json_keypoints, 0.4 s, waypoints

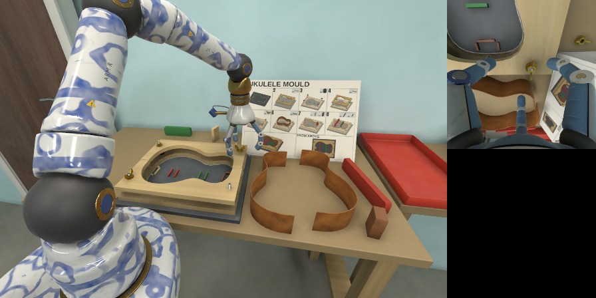R 505 -192 104, 0 -2 -100, 86 -52 1, 96, tips 0 -56 147, 48 28 147, -49 28 147. Base. Camera -117 -280 463, 84 20 -51, 21 -98 -4
{"arm": {"points": [505.2, -190.2, 224.3, 455.0, -162.5, 103.9, 554.4, -222.3, 104.6], "thumb": [0.0, -55.8, 147.2], "index": [48.2, 27.9, 147.0], "middle": [-49.0, 28.0, 146.8]}, "base": [0.0, 0.0, 0.000]}

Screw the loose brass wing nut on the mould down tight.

{"arm": {"points": [493.2, -192.9, 226.7, 434.9, -216.9, 107.0, 551.5, -171.6, 106.4], "thumb": [0.0, -60.9, 146.9], "index": [52.1, 30.1, 146.9], "middle": [-52.8, 30.4, 146.4]}}
